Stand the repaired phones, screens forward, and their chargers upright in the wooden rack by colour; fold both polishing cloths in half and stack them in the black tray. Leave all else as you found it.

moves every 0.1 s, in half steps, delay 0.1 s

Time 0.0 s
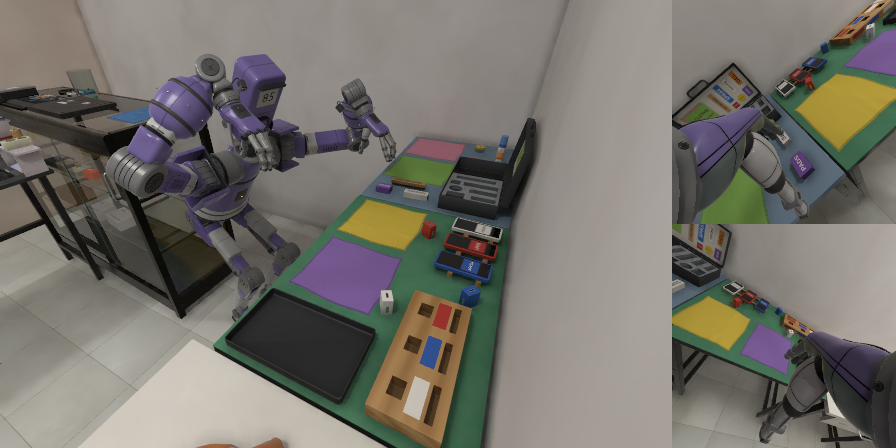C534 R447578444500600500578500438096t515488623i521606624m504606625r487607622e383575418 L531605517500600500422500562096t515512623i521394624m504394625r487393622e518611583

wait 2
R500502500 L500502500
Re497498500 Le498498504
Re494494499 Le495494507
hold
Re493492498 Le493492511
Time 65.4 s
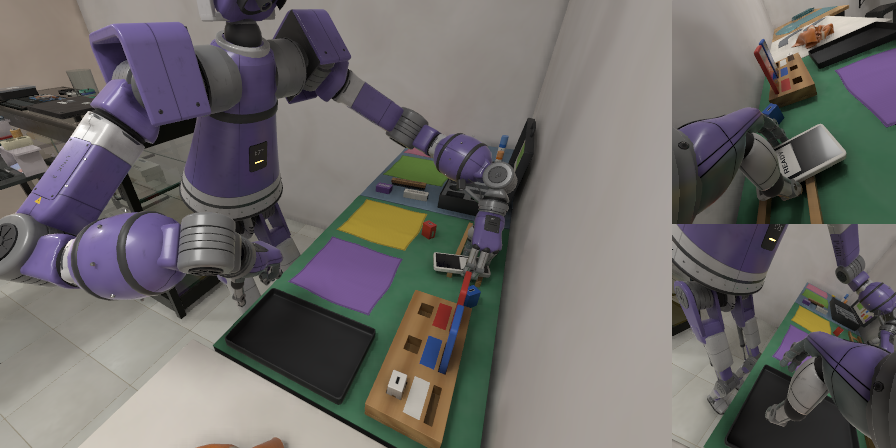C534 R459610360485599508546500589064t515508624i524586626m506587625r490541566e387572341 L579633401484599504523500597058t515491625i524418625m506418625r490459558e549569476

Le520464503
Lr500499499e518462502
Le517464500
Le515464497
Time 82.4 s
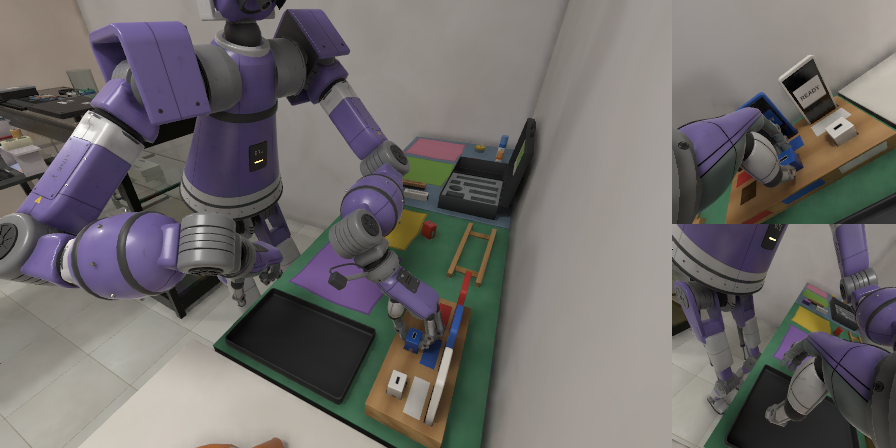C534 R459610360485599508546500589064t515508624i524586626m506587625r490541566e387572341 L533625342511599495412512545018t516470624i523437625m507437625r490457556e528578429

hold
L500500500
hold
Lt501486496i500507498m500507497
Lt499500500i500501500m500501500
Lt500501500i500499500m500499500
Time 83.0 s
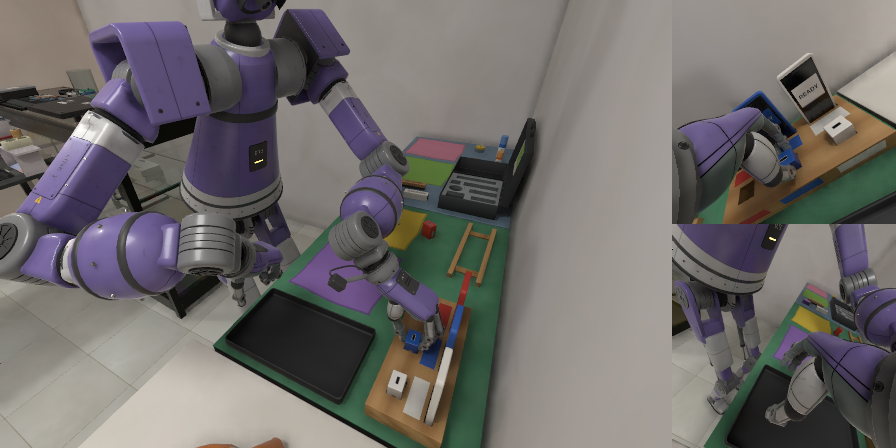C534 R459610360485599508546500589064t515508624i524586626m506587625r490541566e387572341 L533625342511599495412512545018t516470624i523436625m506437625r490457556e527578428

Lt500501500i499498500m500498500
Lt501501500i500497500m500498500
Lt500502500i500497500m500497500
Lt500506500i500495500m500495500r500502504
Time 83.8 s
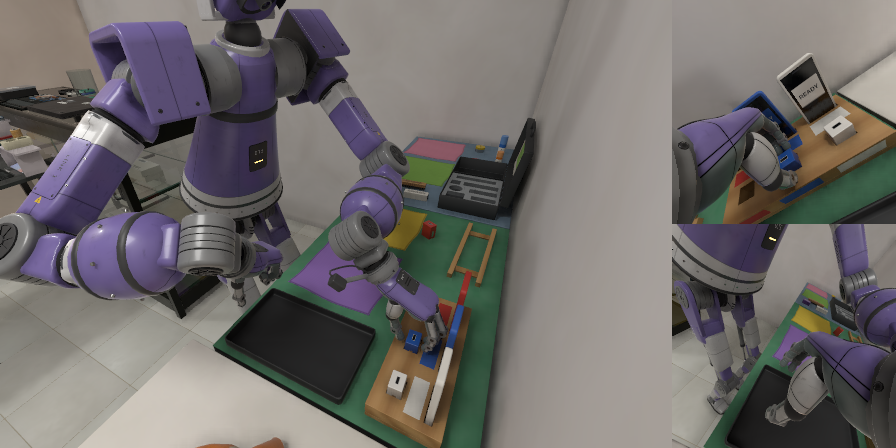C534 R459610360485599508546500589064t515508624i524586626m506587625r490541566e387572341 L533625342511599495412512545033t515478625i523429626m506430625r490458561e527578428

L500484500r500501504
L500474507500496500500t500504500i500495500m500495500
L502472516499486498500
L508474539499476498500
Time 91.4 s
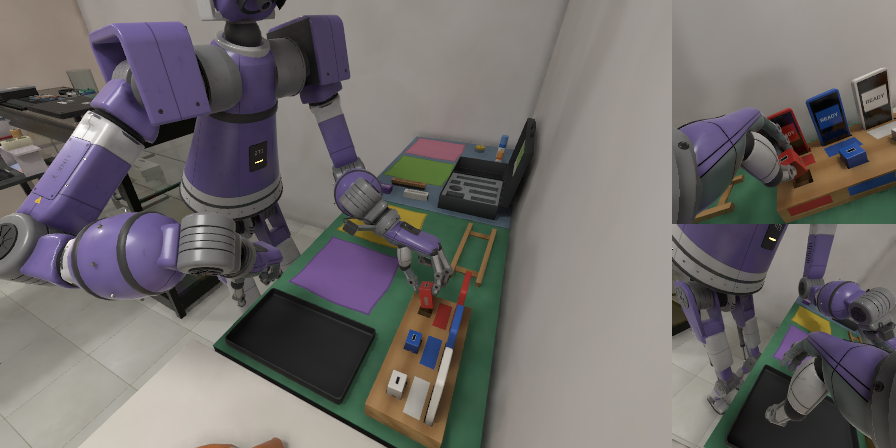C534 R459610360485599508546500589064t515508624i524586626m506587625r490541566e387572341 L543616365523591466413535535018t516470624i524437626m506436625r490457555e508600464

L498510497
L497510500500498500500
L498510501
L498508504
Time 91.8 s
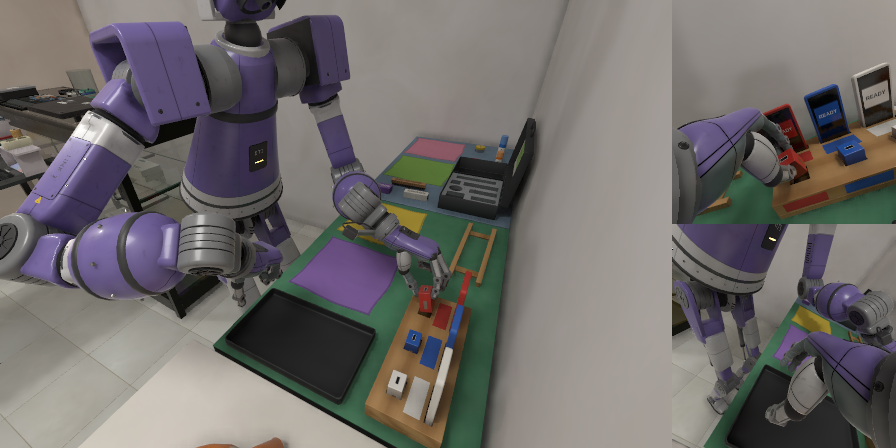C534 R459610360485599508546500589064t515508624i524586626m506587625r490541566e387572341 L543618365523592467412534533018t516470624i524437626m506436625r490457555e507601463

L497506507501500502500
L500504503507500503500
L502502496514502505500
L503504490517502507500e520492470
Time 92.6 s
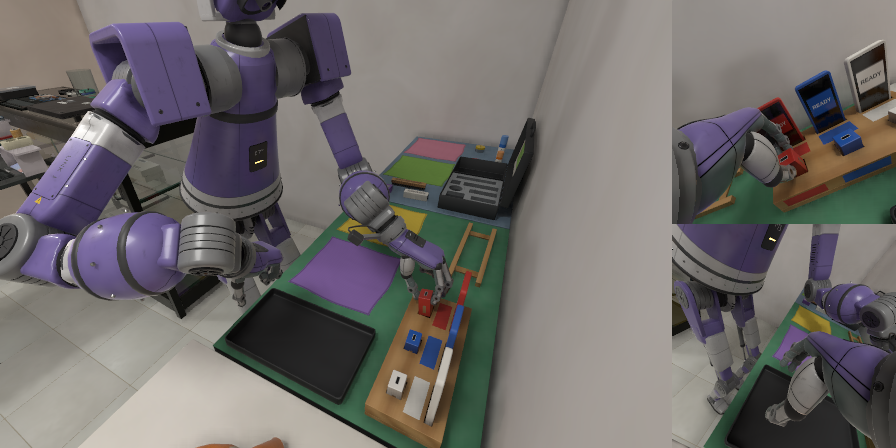C534 R459610360485599508546500589064t515508624i524586626m506587625r490541566e387573341 L543621364516597482410521539018t516470624i524437626m506436625r490457555e512598457

L503506490519500509500
L503508493515500507500
L504508495508500504500
L502510496i497516494m500512495
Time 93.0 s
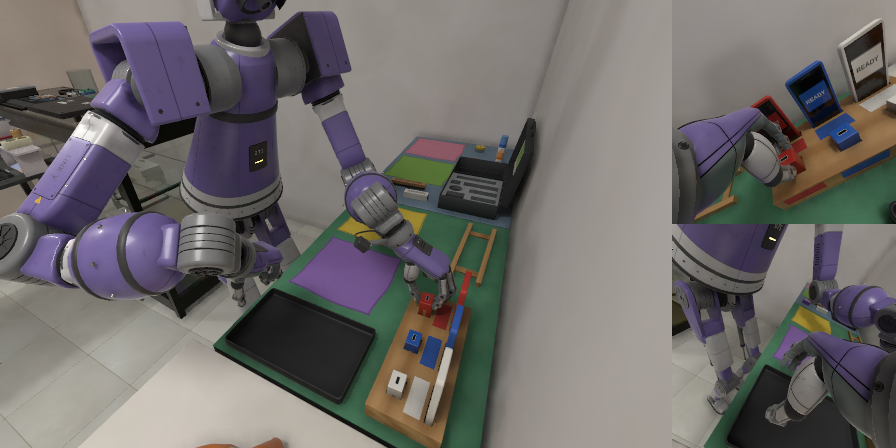C534 R459610360485599508546500589064t515508624i524586626m506587625r490541566e387572341 L544622362510599494410512542018t516470624i524437626m506437625r490457555e514596450

L500510497
L500510500
L500510500
hold
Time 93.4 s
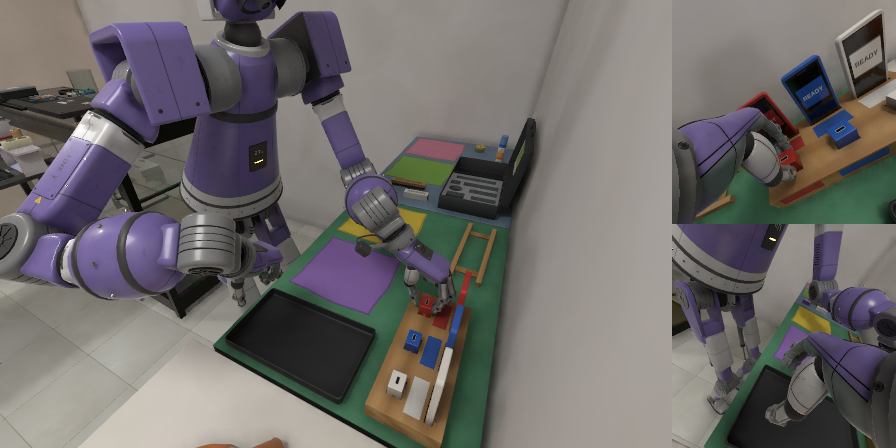C534 R459610360485599508546500589064t515508624i524586626m506587625r490541566e387572341 L544624362510599494410511541018t516470624i524437625m507437625r490457555e514596449

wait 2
Lt502479493i498511496m499508497
Lt501494498i499503499m500502499
Lt500501500i500499500m500499500
Lt500501500i500499500m500499500
Lt500501500i500498500m500498500
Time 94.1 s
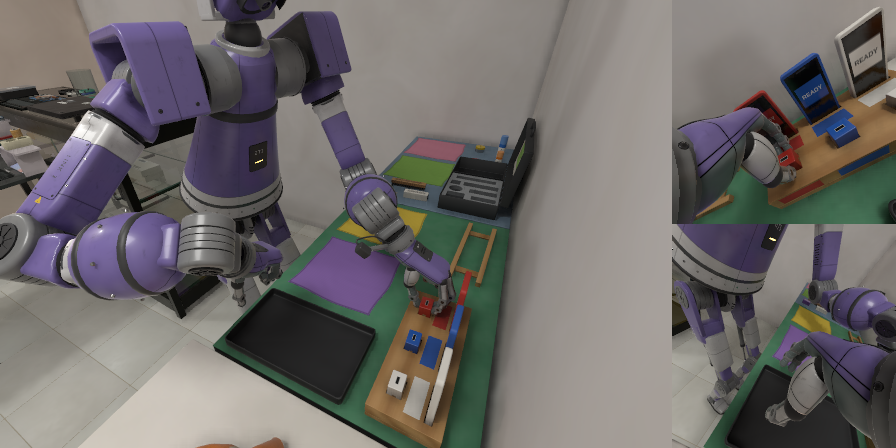C534 R459610360485599508546500589064t515508624i524586626m506587625r490541566e387572341 L544625362510599494410511541021t516472624i524436626m507435625r490457555e514596449

L500502500t500502500i500498500m500498500
Lt500506500i500494500m500494500r500501502
Lt500505500r500502506
Lm499497500r500502507
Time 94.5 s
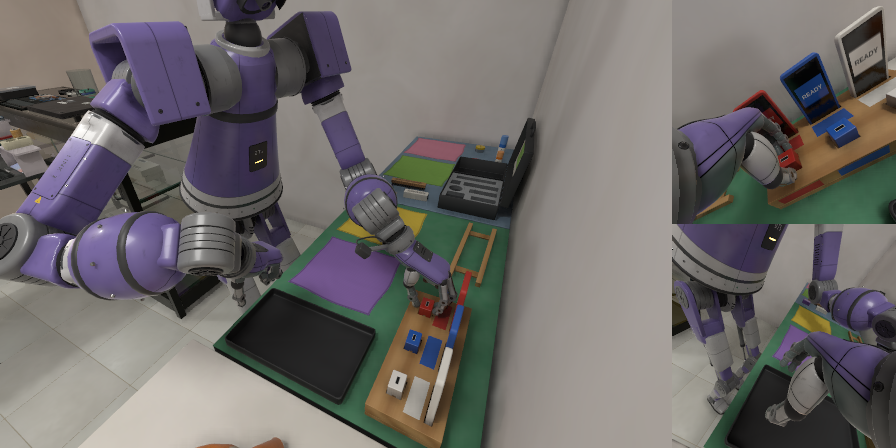C534 R459610360485599508546500589064t515508624i524586626m506587625r490541566e387572341 L544625362510599494410511541027t516475625i524433626m507432625r490457556e514596450

Lr500502507
L500496500r500501505
L500488500t499500500
L500478500502502499500t500502500i499497500m500497500
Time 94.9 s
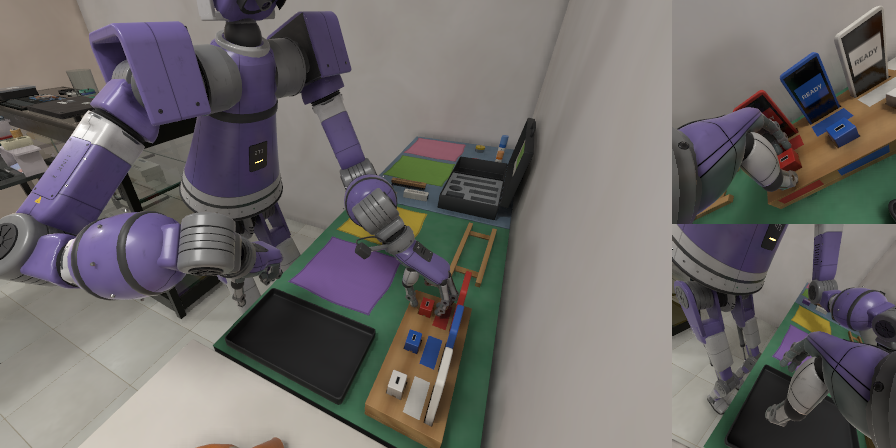C534 R459610360485599508546500589064t515508624i524586626m506587625r490541566e387572341 L544625362510599494410511541034t515478625i524429626m506429625r490460564e514596450

L498474501502512499500t500508500i499492500m500492500r500500501
L497474502502522499500t500513500i500487500m500487500
L494480509503538500500t500512500i500488500m500488500
L492488516503552500500t500508500e544488550
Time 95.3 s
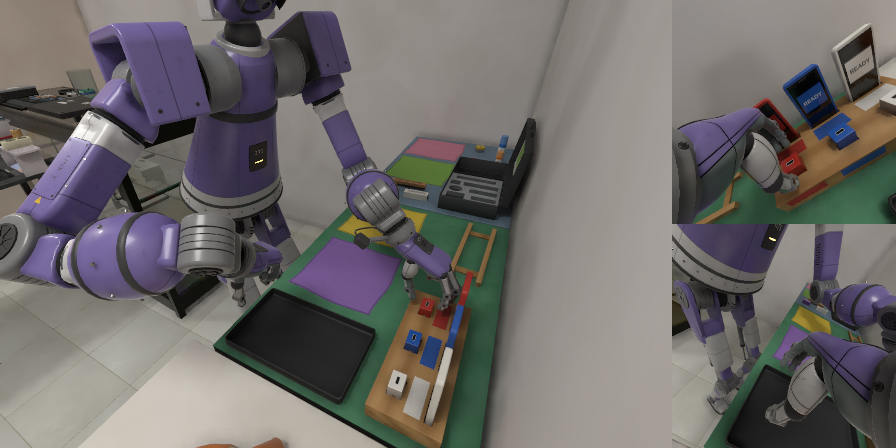C534 R459610360485599508546500589064t515508624i524586626m506587625r490541566e387572341 L544620362510599494413512549049t515485625i524421626m506421625r490460566e516595450

L488494521503558500500e549484561
L485496523504556502500
L482494526504558502500
L481494528504560502500
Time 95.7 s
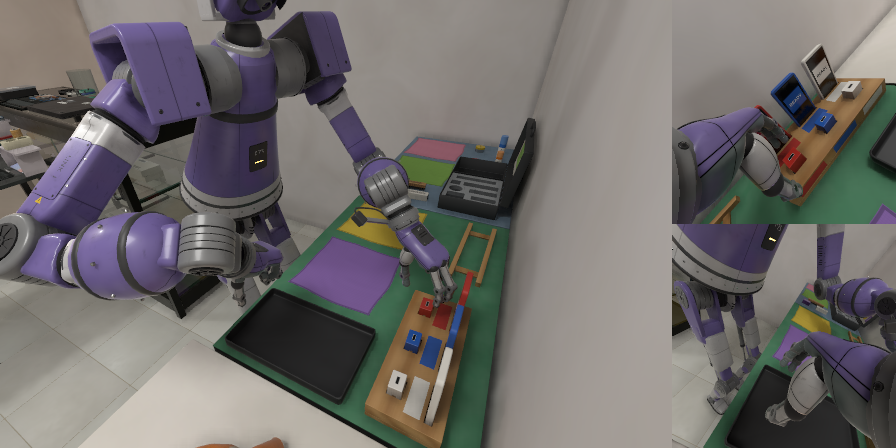C534 R459610360485599508546499589064t515508624i524586626m506587625r490541566e387572341 L541618366508599494438510578064t515493625i524414626m506414625r490460566e525593461

L481494531504558502500
L481494531504558502500
L480496527504558502500
L483496525505558504500
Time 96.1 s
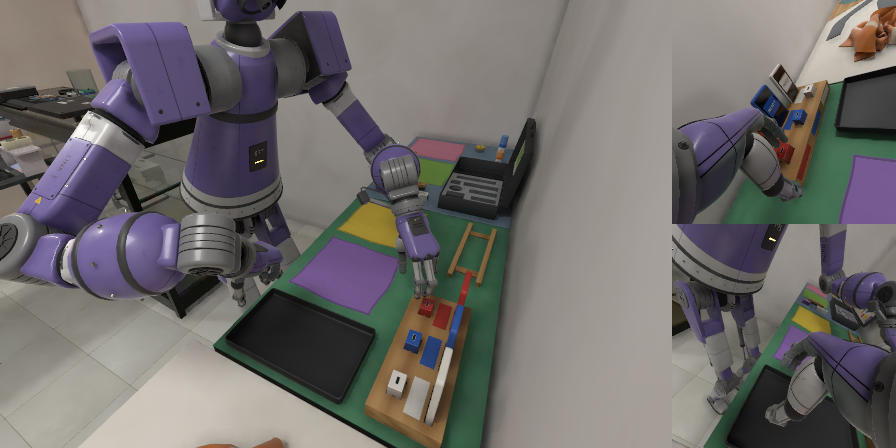C534 R459610360485599508546500589064t515508624i524586626m506587625r490541566e387572341 L537617372505600494476507597064t515493625i524414626m506414625r490460566e534586472

L485496523507558503500
L488496521507556503500
L491500514504554502500
L494502509504548502500
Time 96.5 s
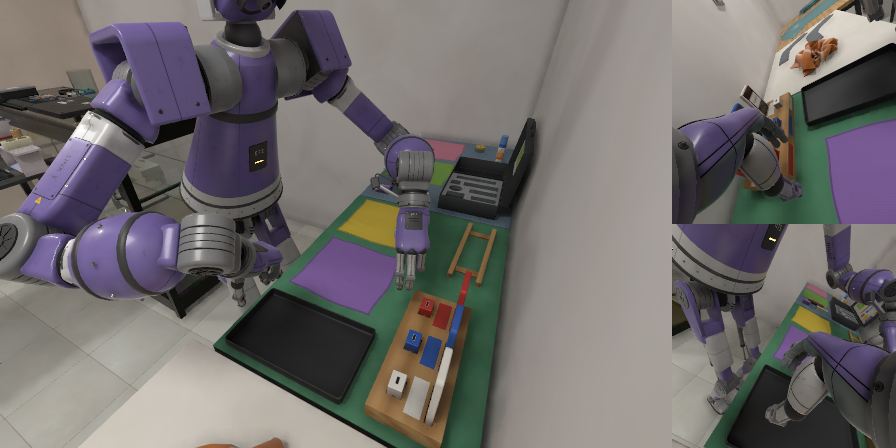C534 R459610360485599508546500589064t515508624i524586626m506587625r490541566e387572341 L533616377502600497517503598064t515493625i524414626m506414625r490460566e541579475

L496504505504542502500
L498504504504532502500
L498504501502518503500
hold
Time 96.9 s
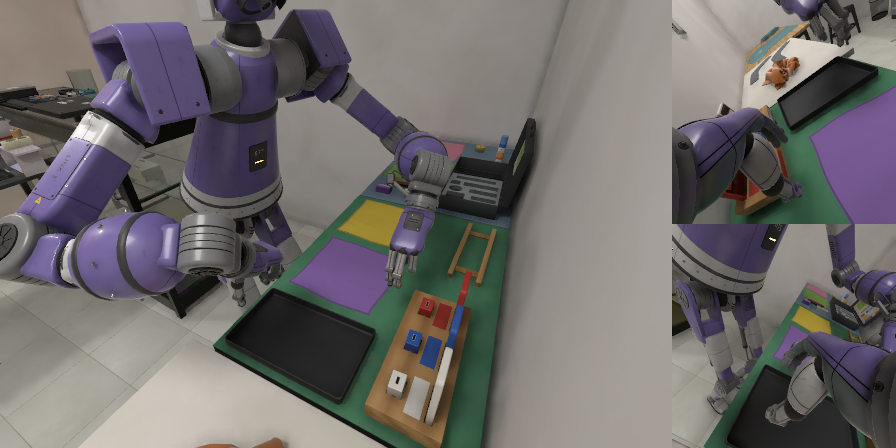C534 R459610360485599508546500589064t515508624i524586626m506587625r490541566e387572341 L532617379500600499546501589064t515493625i524414626m506414625r490460566e544575473

hold
hold
B495502500
B483507498
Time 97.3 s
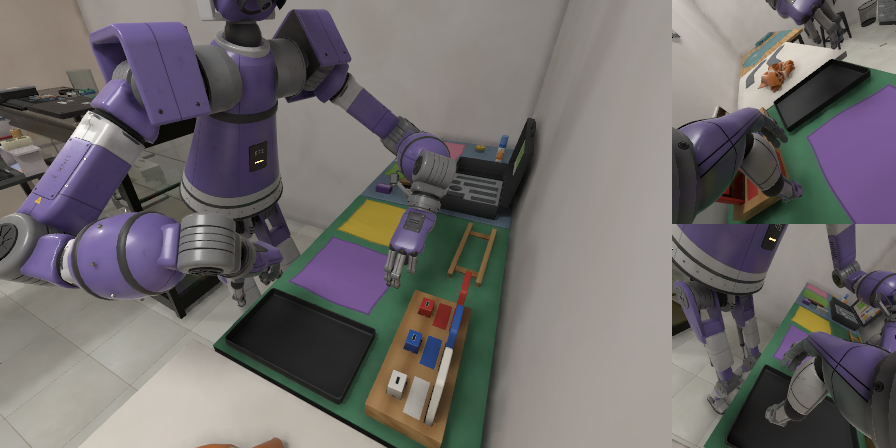C534 R459610360485599508546500589064t515508624i524586626m506587625r490541566e387572341 L532617379499600499548501588064t515493625i524414626m506414625r490460566e545575472

B470512497
L496496508499500498500 B465514496
B470512497
B485506499
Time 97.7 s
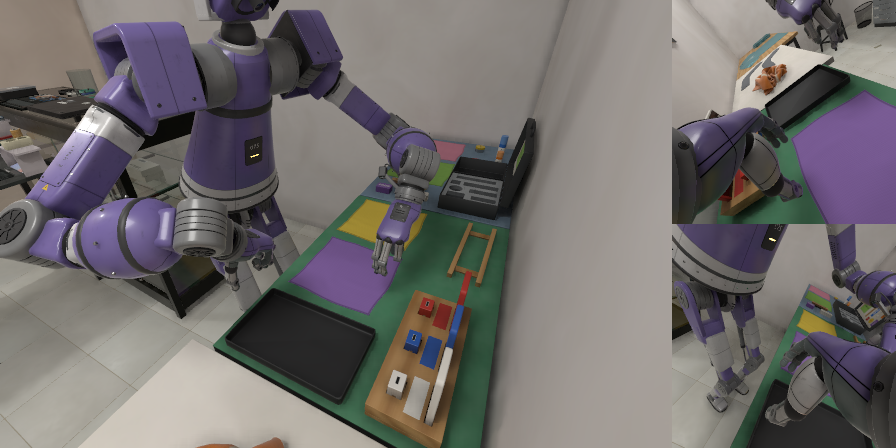C534 R452609372485599508547500588064t515508624i524586626m506587625r490541566e381573351 L526617390500600499549501587064t515493625i524414626m506414625r490460566e540575481

hold
hold
hold
hold
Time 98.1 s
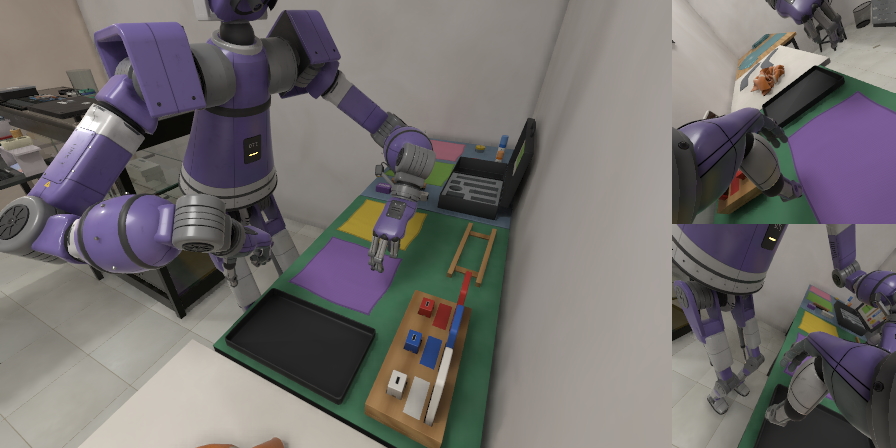C534 R452610372485599509547499588064t515508624i524586626m506587625r490541566e379572355 L525617391500600499549501587064t515493625i524414626m506414625r490460566e538575485

hold
hold
hold
R515506517499500498500 L500506500
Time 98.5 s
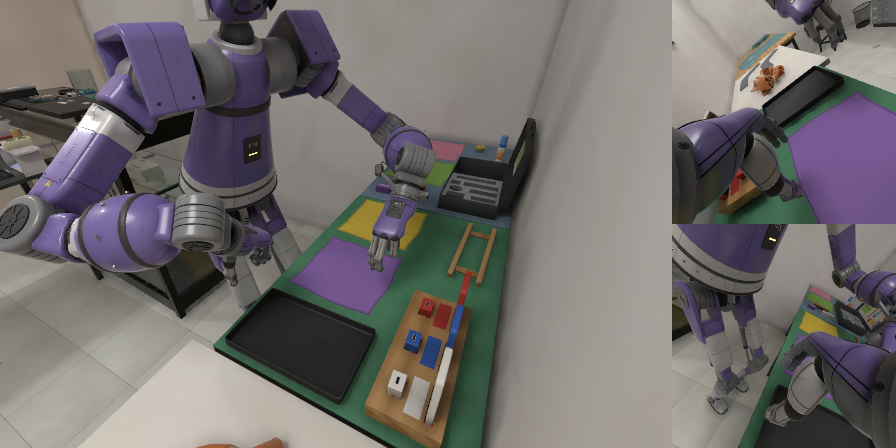C534 R452610373485599508547500588064t515508624i524586626m506587625r490541566e379572355 L525617391500600499549501587064t515493625i524414626m506414625r490460566e538575485

R529514536498500497500 L498512501
R542522551497500492500 L498518501
R550526558496502491500 L500520500
R556528566496502491500 L500522500
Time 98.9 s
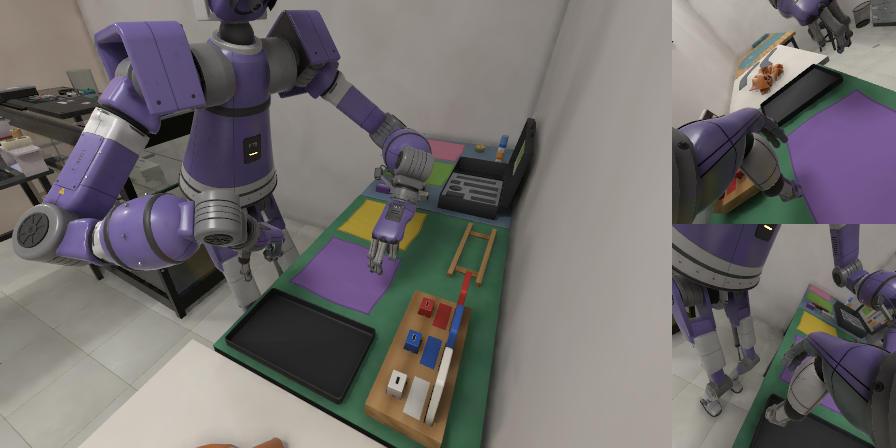C534 R458613381488599507547500588064t515508624i524586626m506587625r490541566e383577357 L525620391500600499549501587064t515493625i524414626m506414625r490460566e538576485

R561530572496502491500 L500524500
R562530574496502491500 L500526500
R562530574496502491500 L498526501
R559532570496502491500 L498524501
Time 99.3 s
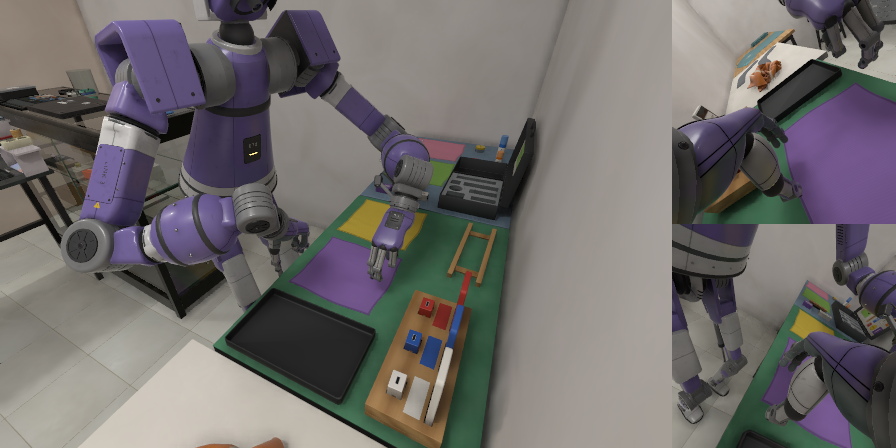C534 R471620395494600504548500588064t515508624i524586626m506587625r490541566e393587363 L525625391500600499549501587064t515493625i524414626m506414625r490460566e536577485

R556532566496502491500e544540547 L498524501
R548534554497500492500e536532545 L500524500
R536536543 L500524500
R525534531498500497500 L500522500
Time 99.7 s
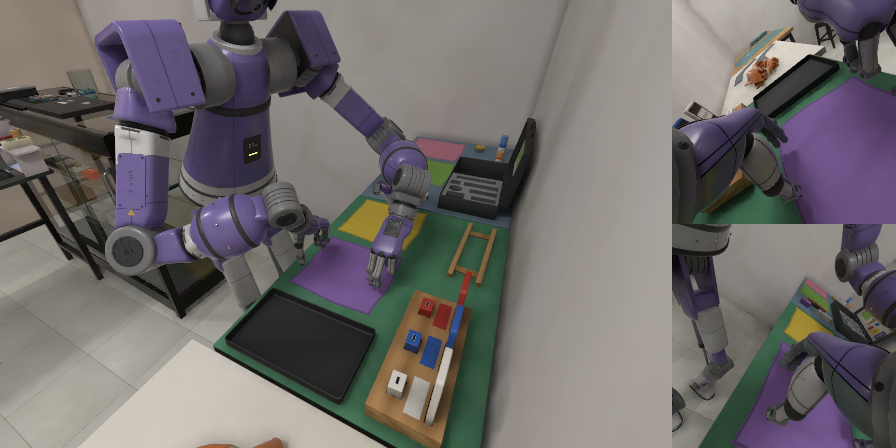C534 R482627408499600501549500587064t515508624i524586626m506587625r490541566e403595372 L525630392500600499549501587064t515493625i524414626m506414625r490460566e535579485

R518528521 L498518501
R515522517 L500510500
R510518513 L500506500
R505510506
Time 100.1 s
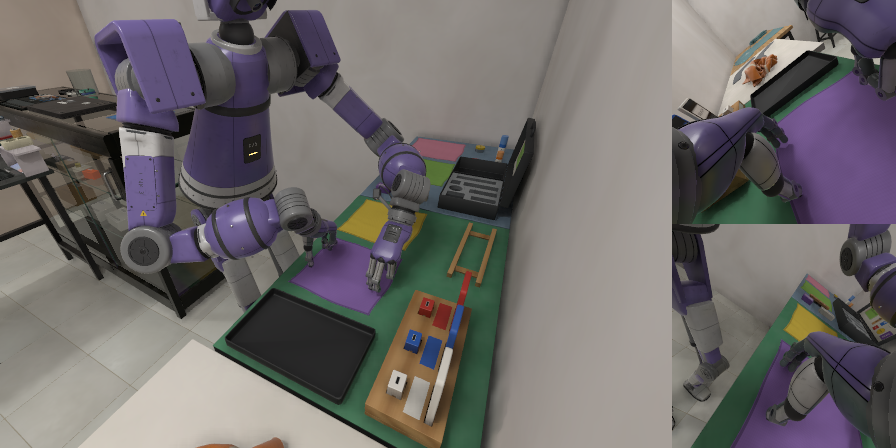C534 R486632413500600500549500587064t515508624i524586626m506587625r490541566e406597377 L525633392500600499549501587064t515493625i524414626m506414625r490460566e534580485

R501504502
hold
hold
L500502500
R497508500 L500508503503500500500
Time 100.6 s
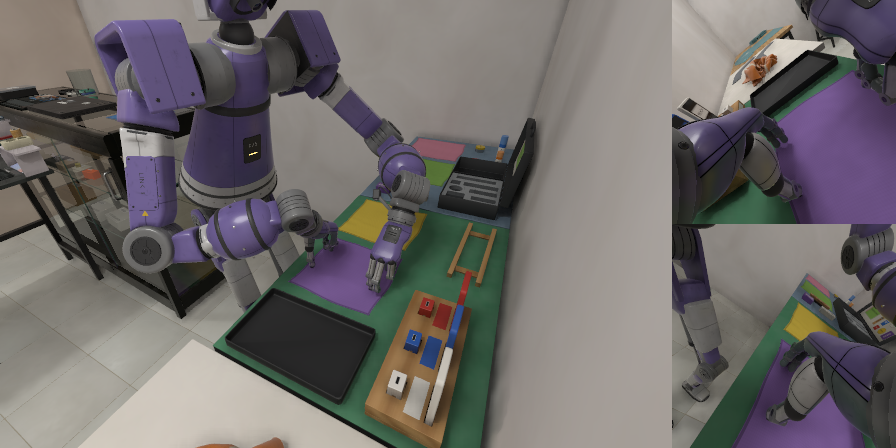C534 R487633413500600500549500587064t515508624i524586626m506587625r490541566e407598377 L525633392500600499549501587064t515493625i524414626m506414625r490460566e534580485

R497514500502502499500 L498516504
R497514500 L498514501
R500508500500500500500 L500510500
L501510502
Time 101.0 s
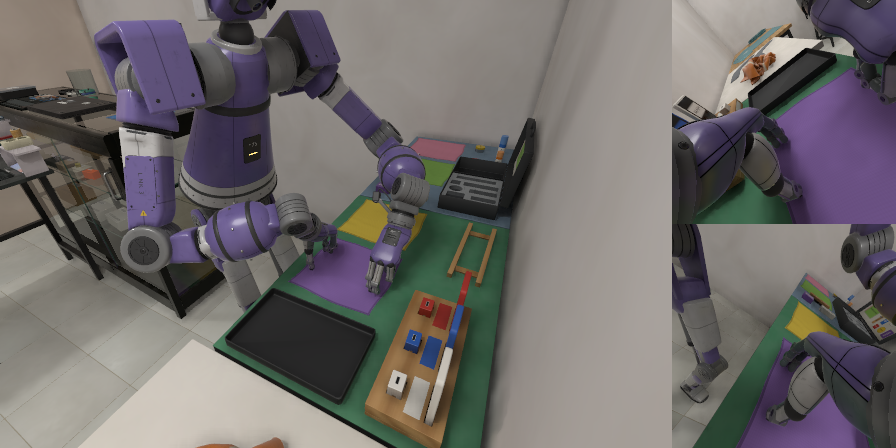C534 R486635413501600501550499587064t515508624i524586626m506587625r490541566e405598378 L524635392500600500549500587064t515493625i524414626m506414625r490460566e533581485

Rm501500500 L501508502
R499506498
Lm500499501
Lt499499500
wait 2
Rt500505500i500496500m500495500 L501506502500500500500t500495500i500504500m500505501
R499504498 L501506502498500501500m500505500
Ri500496500 Li500504500
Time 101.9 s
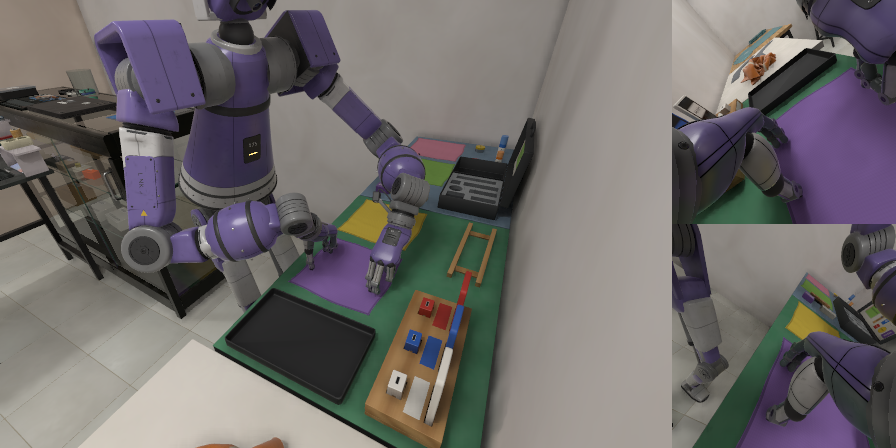C534 R486635413501600500550499587063t515508624i524586626m506586625r490541566e406598378 L524635392500600499549501587063t515493625i524415626m506415625r490460566e533581485

Rt500505500i500495500m500495500 Li500505500m500505500
Rm500495500 Lt500495500i500505500m500505500
Rt500501500i500495500m500495500 Li500505500m500505500
Ri500495500m500495500 Li500505500m500505500
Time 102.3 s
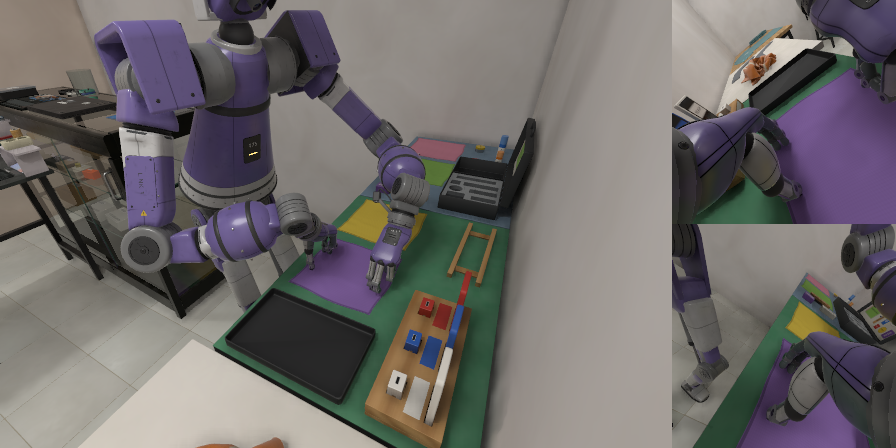C534 R486635413501600500549499587059t515508624i524582626m506582625r490541566e406598378 L525635392499600499549501587057t515492624i524421626m506419625r490460566e533581485

Ri500495500m500495500 Li500506500m500505500
Ri500495500m500495500 Li500506500m500505500
Ri500495500m500495500 Lt499494500i500506500m500505500
Ri500494500m500495500 Lt499499500i500507500m500505500
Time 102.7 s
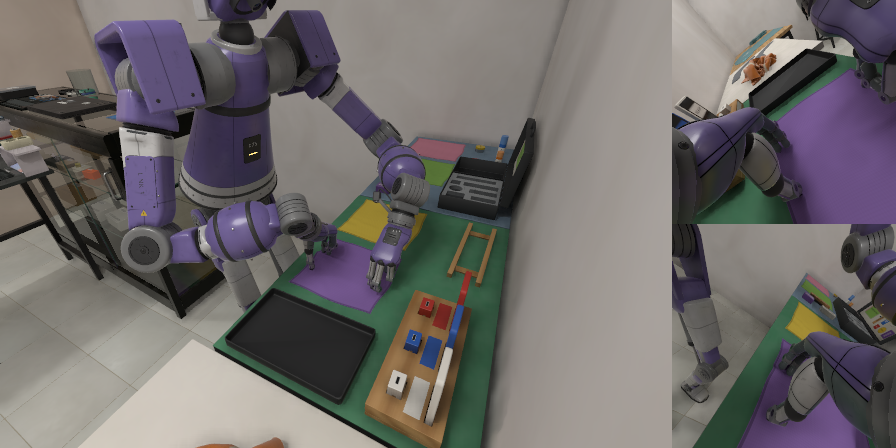C534 R486635413501600501549499587056t515508624i524579626m506577625r490541566e406598378 L525635392499600499549501587053t516492624i524425626m506424626r490460566e533581485

Ri500494500m500495500 Li500508499m500506500
Ri500494499m500494499 Li500503499m500506500
Ri500493499 Lm500506500
Rm500495500 Lm500506500
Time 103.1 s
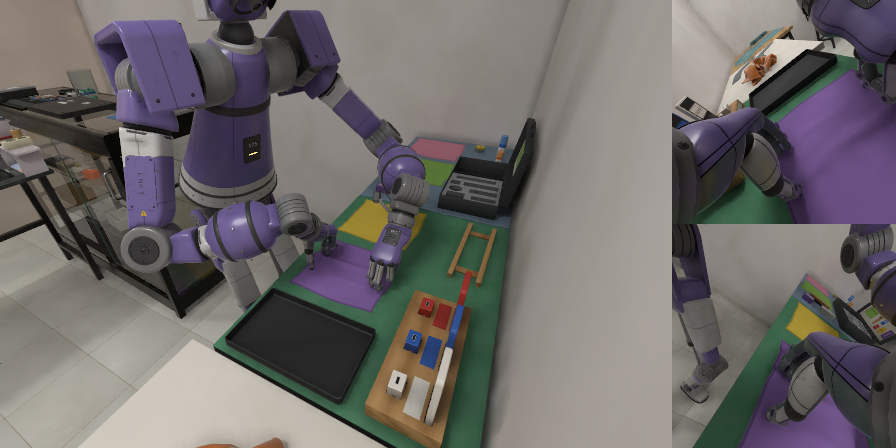C534 R486635413501600501549499587052t515508624i524576626m506572625r490541566e406598378 L524635392499600499549502587047t515492624i524430626m506430626r490460566e533581485

Ri500495500m500496500 Lt500497500i500501500m500502499
Ri500495500m500496500 Lt500489499i499505499m500505498r500500499
Rm500495500 Lt501481498i499509498m500508496r500500497
R499506498i500494500m500495500 Lt501476497i499510498m500510497
